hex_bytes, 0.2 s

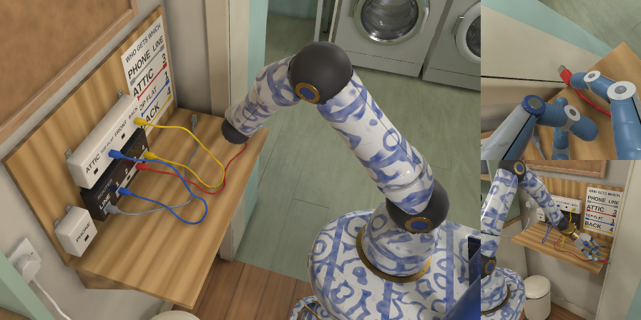R 11 780 901, 6 57 82, -3 82 -57, 31, tips 0 28 102, 18 10 147, -18 11 146. Base. Camera 827, 0 73 68, 100 0 0

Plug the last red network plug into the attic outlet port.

8007FA809801818811C8A800800800800800800800800800800800800
